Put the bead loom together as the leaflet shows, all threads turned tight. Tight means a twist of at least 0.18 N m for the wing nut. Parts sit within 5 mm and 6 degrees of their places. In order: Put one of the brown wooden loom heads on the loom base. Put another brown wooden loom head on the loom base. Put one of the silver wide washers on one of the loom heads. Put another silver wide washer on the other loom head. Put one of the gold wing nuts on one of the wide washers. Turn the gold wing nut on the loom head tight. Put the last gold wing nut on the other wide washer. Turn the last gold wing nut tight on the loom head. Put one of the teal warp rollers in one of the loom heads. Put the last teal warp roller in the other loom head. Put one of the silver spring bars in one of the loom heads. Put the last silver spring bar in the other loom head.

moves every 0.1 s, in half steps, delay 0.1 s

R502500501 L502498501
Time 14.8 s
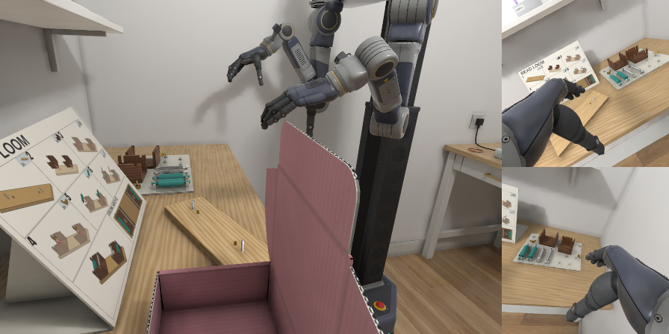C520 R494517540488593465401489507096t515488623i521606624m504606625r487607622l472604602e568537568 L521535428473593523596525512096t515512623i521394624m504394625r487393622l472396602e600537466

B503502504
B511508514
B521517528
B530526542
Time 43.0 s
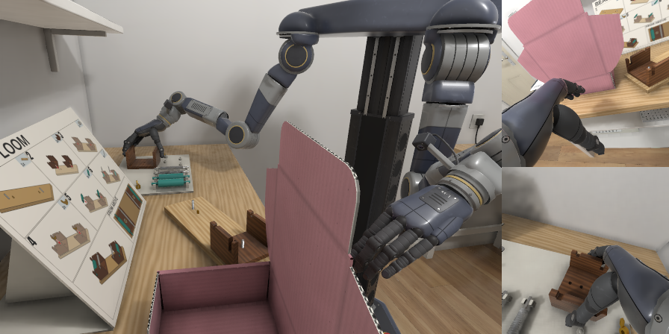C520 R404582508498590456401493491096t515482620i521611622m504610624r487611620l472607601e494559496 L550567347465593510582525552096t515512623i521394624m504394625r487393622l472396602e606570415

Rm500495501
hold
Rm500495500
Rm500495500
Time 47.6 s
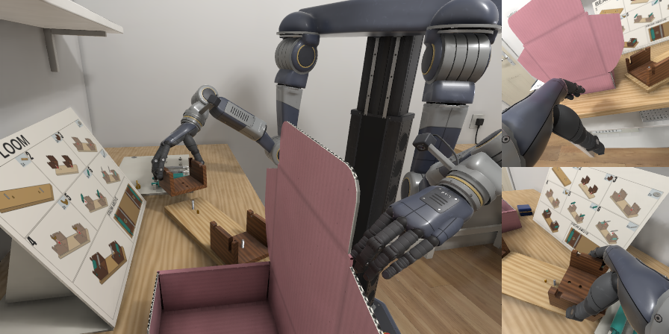C520 R455570435520590461419494442096t518491623i520608622m504601626r487606621l472605601e526569489 L550568347465593510582525552096t515512623i521394624m504394625r487393622l472396602e606570415

Rt493513501
R500498502
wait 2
R507498495500498500500t493514501i501483504m501486500
R514498484
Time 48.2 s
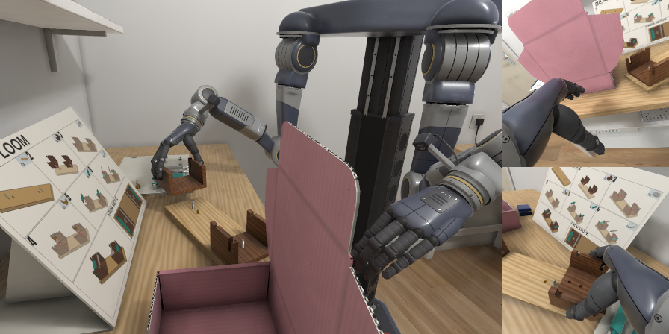C520 R454570435520590461419494442096t517491623i520608622m504602626r487607621l472605601e525569489 L550568347465593510582525552096t515512623i521394624m504394625r487393622l472396602e606570415

R524498471500498502500
R531500461500498504500
R533502458502496504500
R531504461
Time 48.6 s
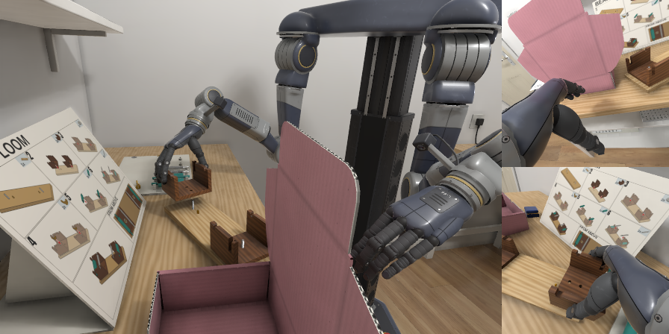C520 R461570427520591462420492440096t517492623i521608622m504603626r487608620l472605601e528570490 L550568347465593510582525552096t515512623i521394624m504394625r487393622l472396602e606570415

R522504470500498502500t492513501m502484501r501496501
R514502482
R509502493
hold
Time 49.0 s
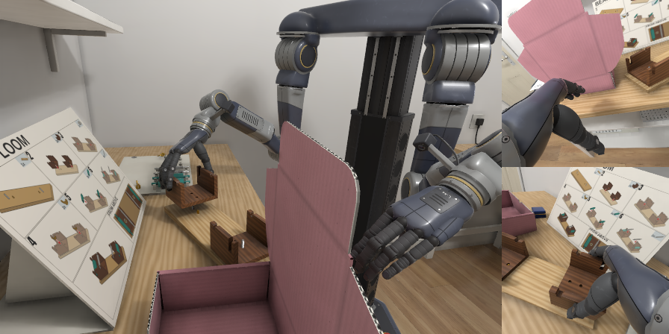C520 R464571422519591463421492439096t515492623i522609622m505604626r488610619l472605601e530570491 L550568347465593510582525552096t515512623i521394624m504394625r487393622l472396602e606570415

hold
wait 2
R502502500
R502506500498502502500t496513501i499481505r500495502
R504508502
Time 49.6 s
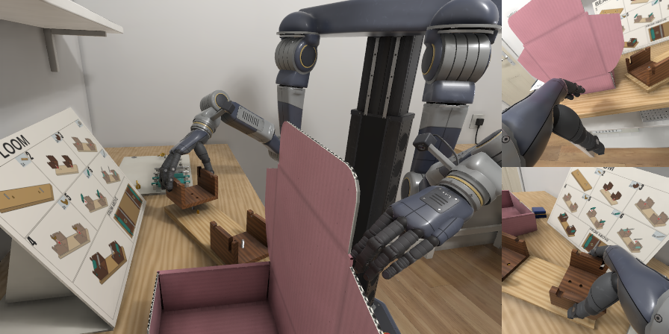C520 R464571422519591463421492439096t515492623i522609622m505604626r488610619l472605601e530570491 L550568347465593510582525552096t515512623i521394624m504394625r487393622l472396602e606570415

R504508502500502500500
R502510502
R502510500
R502510500
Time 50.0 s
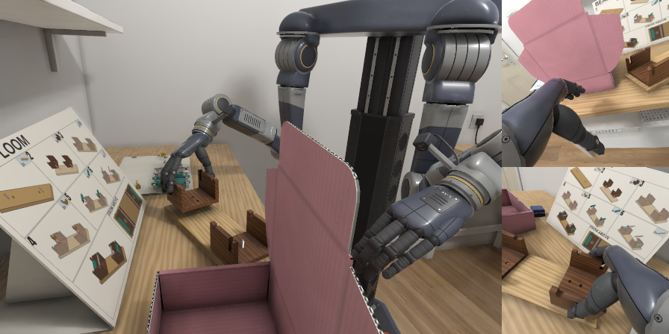C520 R464574422518591462420491440096t515492623i522609622m505604626r488610619l472605601e532570493 L550568347465593510582525552096t515512623i521394624m504394625r487393622l472396602e606570415

R502510502
R500510502
R500508502
R502508502t497514501m501484500r500493502
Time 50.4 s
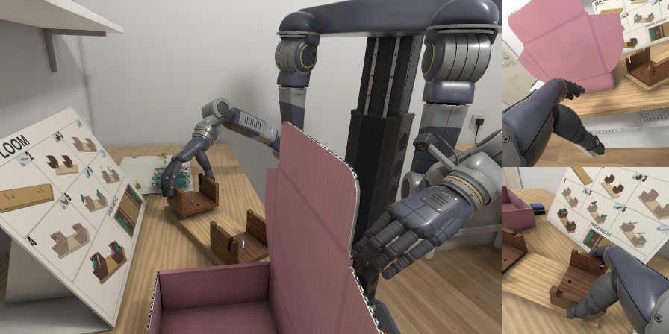C520 R464577422518591462420491440096t515492623i522609622m505604626r488610619l472605601e533570493 L550568347465593510582525552096t515512623i521394624m504394625r487393622l472396602e606570415

R502510502
R502510500
R500508500r500495502
R500506502
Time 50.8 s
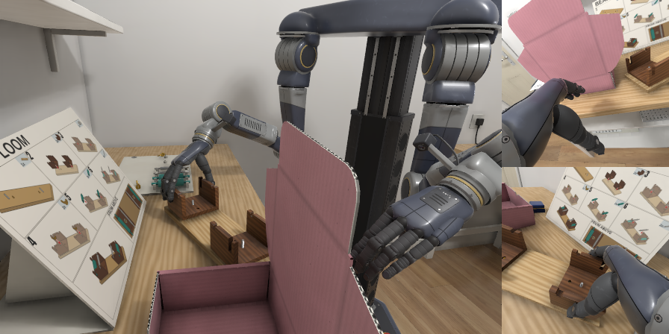C520 R464579422518591462420491440096t516493624i521609622m504604626r487609619l472605601e534570494 L550568347465593510582525552096t515512623i521394624m504394625r487393622l472396602e606570415

R502504502
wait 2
Rt497508501i499487504m501490501r500496502
Rt499502500i500497501m500498500r500499500
Rt500499500i500501500m500501500r500501499l500501499
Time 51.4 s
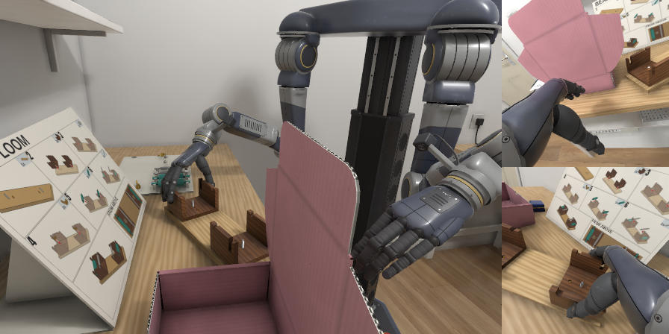C520 R464580422518591462420491440096t516492623i521610621m504604626r487611619l472605601e535570494 L550568347465593510582525552096t515512623i521394624m504394625r487393622l472396602e606570415

Rt499498500i500501499m500502499r500502499l500503498
Rt499499500i500502498m500503498r500503498l500504497
Rt499497500i500504497m500505497r500504497l500506496
Rt499488495i500510493m500509495r500509494l500507495
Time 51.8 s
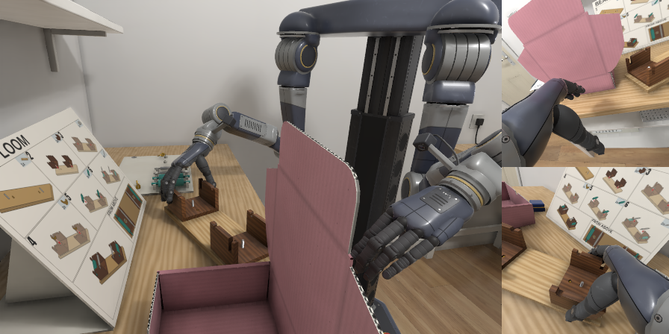C520 R464580422518591462420491440096t516488623i522613619m504607624r487614617l471609599e535570494 L550568347465593510582525552096t515512623i521394624m504394625r487393622l472396602e606570415

Rt499487493i500507495m500506497l500504498
Rt499492494i500502499r500503498l500500501
Rt499500499i500497503r500497502
Rt500504502i499494505r500495504
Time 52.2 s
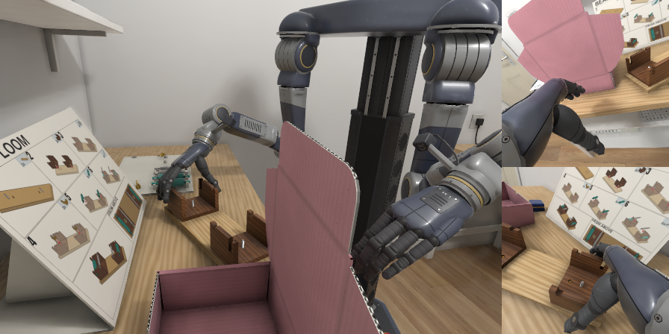C520 R464580422518591462420491440096t515476616i522620615m504614621r487621612l471613596e535570494 L550568347465593510582525552096t515512623i521394624m504394625r487393622l472396602e606570415

Rt499504502i500494504r500495504
Rt501502501
Ri500498501
Rt501500500
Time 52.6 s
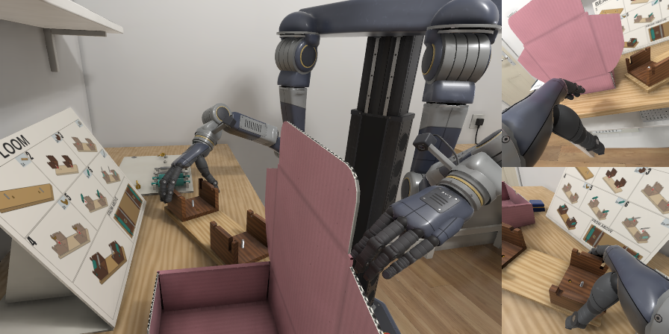C520 R464580422518591462420491440096t515480618i521614619m504614621r487615617l471612597e535570494 L550568347465593510582525552096t515512623i521394624m504394625r487393622l472396602e606570415

hold
hold
R502488502
R502474502
R500456502
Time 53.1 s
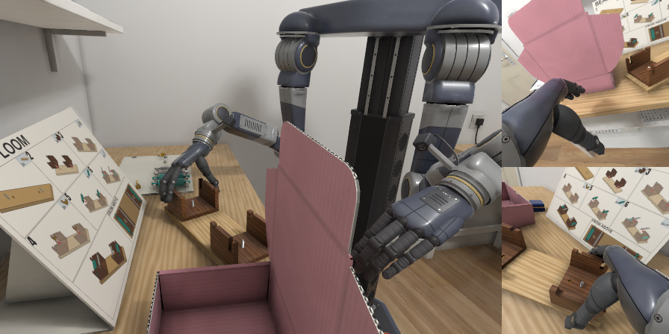C520 R464578422518591462420491440096t515480618i521614620m504614621r487615617l471612597e534570494 L550568347465593510582525552096t515512623i521394624m504394625r487393622l472396602e606570415

R500442500
R502434500
R502438502
R502452502
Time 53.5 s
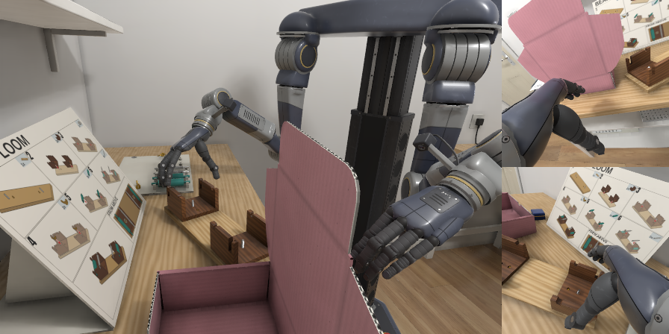C520 R464567422518591462420491440096t515480618i521614620m504614621r487615617l471612597e529570490 L550568347465593510582525552096t515512623i521394624m504394625r487393622l472396602e606570415

R502468502
R502484502
hold
hold
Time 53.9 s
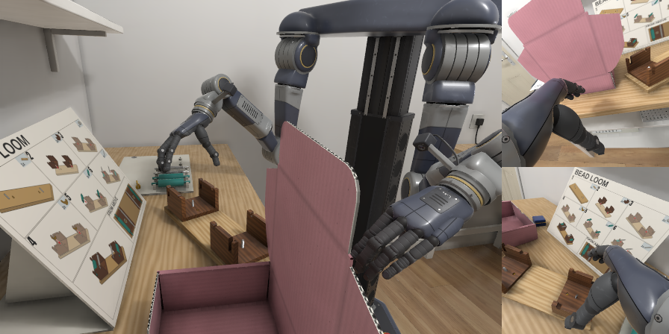C520 R464560422518591462420491440096t515480618i521614620m504614621r487615617l471612597e524569487 L550568347465593510582525552096t515512623i521394624m504394625r487393622l472396602e606570415

hold
Rm500499500
Rt500502501i498498501m500484502r500491502l501498501
Rt500505503i496495503m500453492r500461501l501481509
Rt500508504i495493503m501439469r501434478l505444503
Rt500507504i496494503m502452456r502439454l507432475
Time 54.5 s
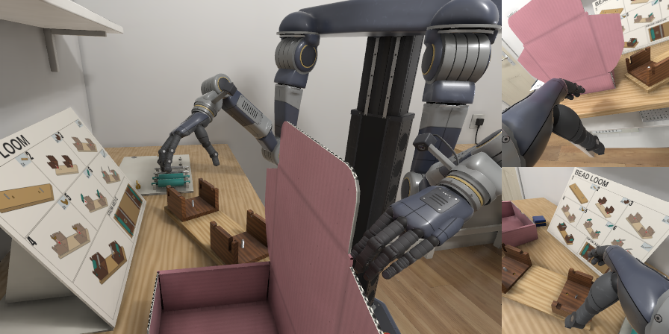C520 R464560422518591462420491440096t515482620i518611622m504579618r487587619l472599604e524569487 L550568347465593510582525552096t515512623i521394624m504394625r487393622l472396602e606570415

Rt500504502m502477465r505468455l507453454
R500498500r502492475l504485464
Rm500498494r500499493l501499484
Rr500500494l500500495
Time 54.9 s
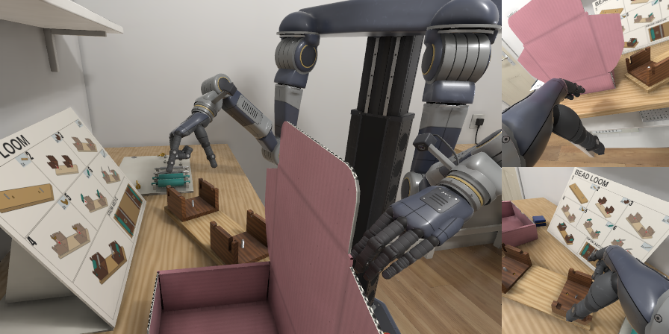C520 R464560422518591462420491440072t515488623i515606623m506544577r490540572l479539565e524569487 L550568347465593510582525552096t515512623i521394624m504394625r487393622l472396602e606570415

hold
R493496507500500502500t500513501i500492502
R478490518503498506500t500516500i500488502
R458488533506498517500t500515497i500485499
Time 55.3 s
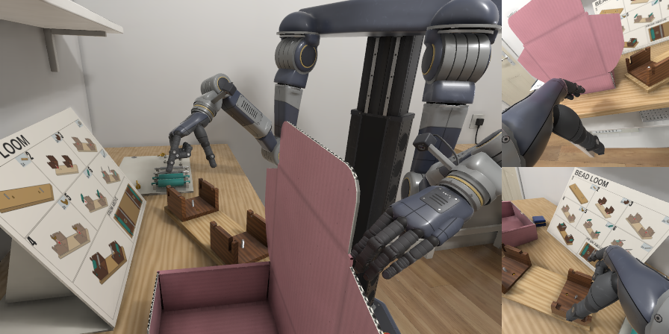C520 R464560422518591462420491440067t515491624i515604624m506543575r490540566l478539560e524569487 L550568347465593510582525552096t515512623i521394624m504394625r487393622l472396602e606570415

R436488549509496529500t500511492i500488494
R424492562510496537500t500512484i500488486
R419500569509496543500t501510486i501489484
R418510569509494543500t500511491i501490489
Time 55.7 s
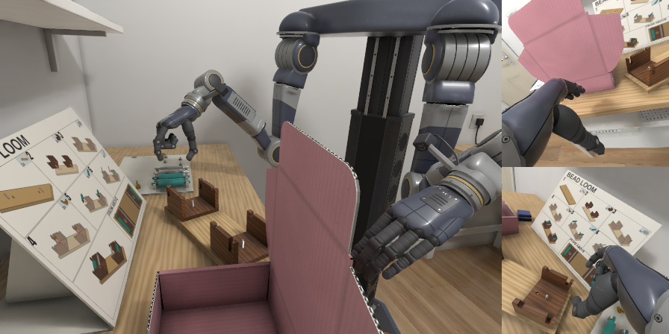C520 R450558432501595468425479437037t516511616i515584618m506543575r490540566l478539560e520568486 L550568347465593510582525552096t515512623i521394624m504394625r487393622l472396602e606570415

R416520565512492540500t500510497i501490496
R415530557516490532500t500502499i500498499m500500499
R410540544522488519500t501505498i501494498m500500497r500501498l501500498
R410548528526486505500t501500500i500496500m501500500r500501500l501500500
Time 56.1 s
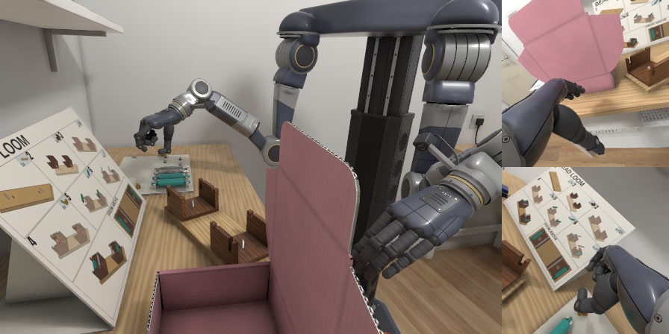C520 R430562446475594476437465430020t516522607i517572608m506543575r490540566l478539560e518568487 L550567347465593510582525552096t515512623i521394624m504394625r487393622l472396602e606570415

R416556512531486490500t500501500m500500501
R425564501532486482500t500500501i500501501r500500501l500500501
R436570499530488481500t500505498i501495498m500500499r500500499l500500499
R452564498526492487500t500502500i500499500m500501500r500499500l500500501
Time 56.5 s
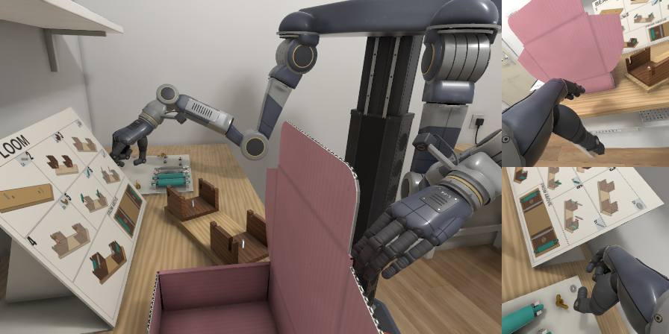C520 R411575450482598494445485418017t517523606i517569608m506543574r490540566l479539559e500562484 L550568347465593510582525552096t515512623i521394624m504394625r487393622l472396602e606570415

R470548501517494496500t500503499i500496499m500500499r500500499l500500499
R486528500508496499500t500499501i499502501m500500501r500500501l500500501
R496510502
hold
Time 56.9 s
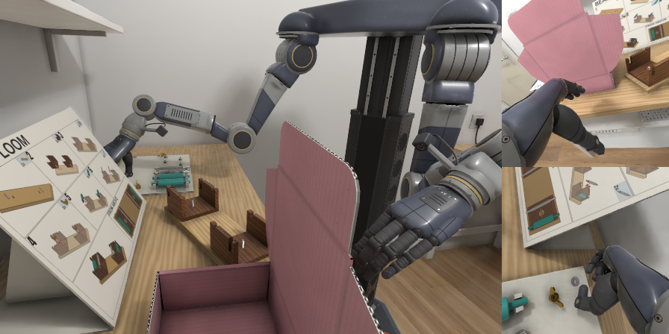C520 R403586451488599506449500414013t517527606i517566607m506544574r490540566l479539559e492557483 L550568347465593510582525552096t515512623i521394624m504394625r487393622l472396602e606570415

Ri500501500
hold
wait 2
R504498498
hold
